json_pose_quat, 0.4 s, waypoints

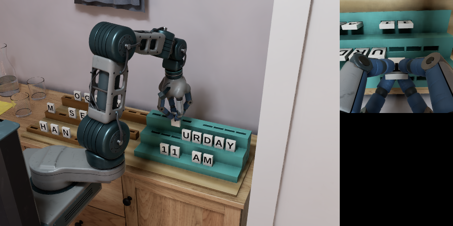R 467 -224 186, 8 0 -100, 72 70 5, 14, tips 0 -17 157, 18 0 157, 0 16 157, -17 0 157. Base. Camera -654 -722 917, 78 36 -51, 42 -91 -1
{"arm": {"position": [0.467, -0.224, 0.186], "rotation": [0.036, 0.390, 0.920, 0.014], "gripper": 0.014, "thumb": [0.000, -0.017, 0.157], "index": [0.018, 0.000, 0.157], "middle": [0.000, 0.016, 0.157], "ring": [-0.017, 0.000, 0.157]}, "base": [0.000, 0.000, 0.000]}

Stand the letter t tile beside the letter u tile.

{"arm": {"position": [0.467, -0.224, 0.147], "gripper": 0.000, "thumb": [0.000, -0.010, 0.154], "index": [0.008, -0.001, 0.152], "middle": [0.000, 0.005, 0.151], "ring": [-0.006, -0.001, 0.152]}}
